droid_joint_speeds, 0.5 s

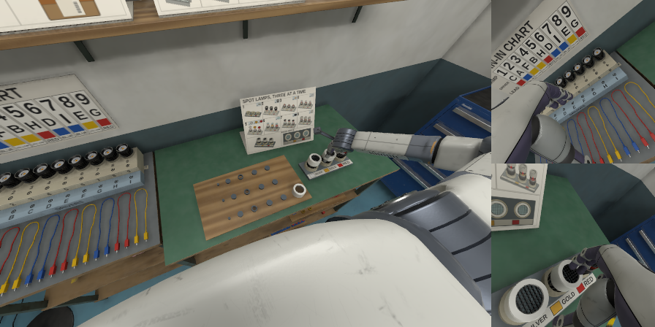R joints 5 84 -39 101 31 -57 101, 421 -578 131, 1 -1 -100, 52 -85 1, 72, tips 15 3 125, 24 90 125, 6 91 125, -10 41 66, -21 39 60. L joints -13 64 43 122 71 -90 13, 412 470 401, 0 0 -100, -100 0 0, 96, tips 15 12 123, 21 -106 124, 4 -106 125, -13 -107 122, -28 -104 102. Torso joints 844. Base. Head -22 55. Camera 117 -27 745, 53 -21 -82, -37 -93 0

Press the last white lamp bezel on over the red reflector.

[-0.15, -0.10, -0.10, 0.59, -0.42, -0.42, 0.36, 0.25, 0.000, 0.000, 0.000, 0.000, 0.000, 0.000, 0.000, 0.000, 0.000, 0.000, 0.000, 0.000, 0.000, 0.000, 0.000, 0.00, 0.00, 0.00, 0.00, 0.00, 0.00, 0.00, 0.00, 0.000, 0.000, 0.000, 0.000, 0.000, 0.000, 0.000, 0.000, 0.000, 0.000, 0.000, 0.000, 0.000, 0.000, 0.000, 0.000, 0.000, 0.000, 0.000, 0.00, 0.00]
